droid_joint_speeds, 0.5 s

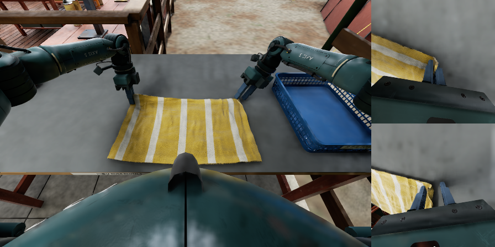R joints 82 33 -95 50 -66 77 -6, 589 -235 807, -8 37 -93, 30 -88 -38, 35. L joints 86 25 -100 54 -79 89 -62, 562 218 809, -21 -1 -98, 98 0 -21, 3. Torso joints 321. Base. Head 0 52. Camera 105 0 1241, 62 0 -79, 0 -100 0

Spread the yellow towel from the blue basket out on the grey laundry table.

[0.02, 0.01, -0.05, 0.07, -0.06, -0.03, 0.17, 0.68, -0.01, 0.02, 0.00, 0.03, 0.00, -0.01, 0.01, 1.00, 0.000, 0.000, 0.000, 0.000, 0.00, 0.00]
